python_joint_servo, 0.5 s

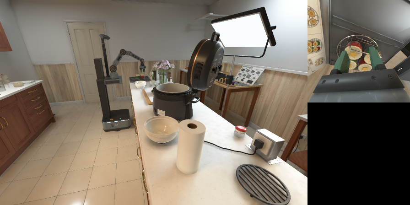R joints 3 29 91 0 59 58, 553 -24 149, 0 0 -100, -87 -48 -1, 53. Torso joints 568. Base. Camera 204 -2320 545, 21 89 -40, 97 -24 -1
arm.servo_j([0.050, 0.513, 1.594, 0.005, 1.031, 1.013])
arm.gripper.move(0.053)
torso.move(0.568)
base.move(0.000, 0.000, 0.000)

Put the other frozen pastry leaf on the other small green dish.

arm.servo_j([0.265, 0.581, 1.545, 0.000, 1.017, 0.432])
base.move(0.000, 0.000, 0.001)
